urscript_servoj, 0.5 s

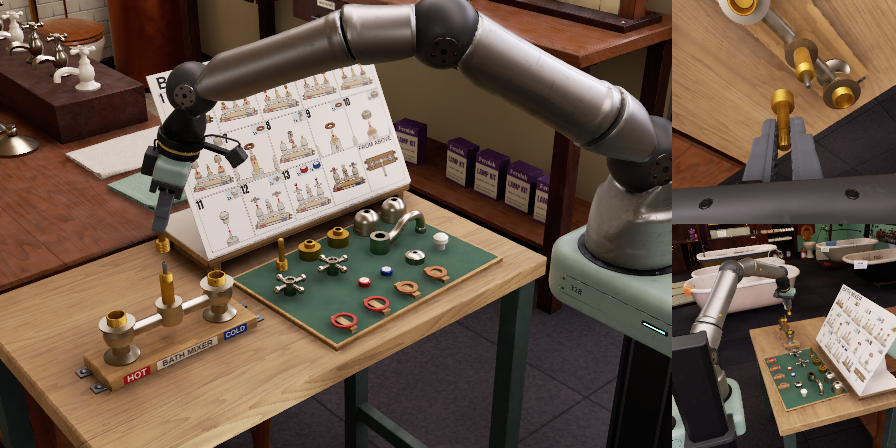R joints 27 52 -23 62 23 52 -11, 609 -461 1033, 23 -19 -95, 64 77 0, 10. Torso joints 583. Base. Camera 1186 677 1680, -56 -69 -47, -77 64 -1
servoj([0.4770, 0.9106, -0.4073, 1.0801, 0.4048, 0.9089, -0.1966])
rq_move(232)
set_torso([0.583])
set_base([0.000, 0.000, 0.0000])

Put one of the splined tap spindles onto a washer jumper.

servoj([0.4627, 1.2062, -0.4153, 0.5689, 0.3864, 1.0948, 0.0116])
rq_move(255)
